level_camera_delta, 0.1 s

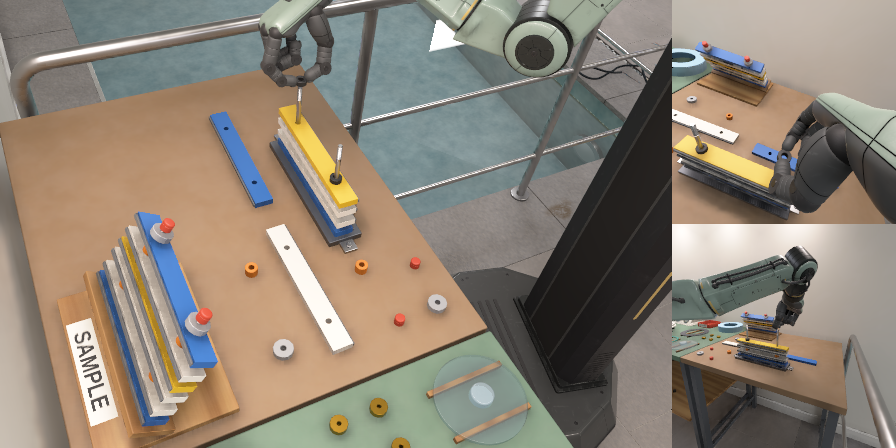R -2 639 853, 16 93 -34, -90 -1 -44, 5, tips 23 38 129, 24 71 131, 8 52 81, -14 50 72. Base. Camera 812, 7 75 66, 100 -9 0

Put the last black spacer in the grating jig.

R500503500500500500495t501504499i500497498m500501500r500500500
